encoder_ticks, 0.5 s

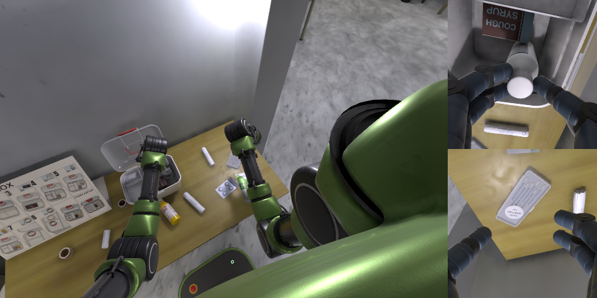R joints 13 -1 110 -37 -93 -93, 481 -373 173, 25 -1 -97, 20 98 4, 65, tips 0 -42 145, 12 41 147, -12 40 147. L joints -29 24 70 -23 -61 -142, 622 -29 134, 1 0 -100, 100 6 1, 20, tips 0 19 145, 12 -18 146, -12 -18 147. Torso joints 704. Base. Camera 94 -37 946, 47 -28 -84, -51 -86 0
2191,2031,3301,1621,991,992,65,0,-42,145,12,41,147,-12,40,147,1723,2324,2845,1781,1357,427,20,0,19,145,12,-18,146,-12,-18,147,704,0,0,2048

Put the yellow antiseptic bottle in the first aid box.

2191,2031,3301,1621,991,992,65,0,-42,145,12,41,147,-12,41,147,1723,2324,2845,1781,1358,427,39,0,29,146,12,-28,146,-12,-28,147,704,0,0,2048
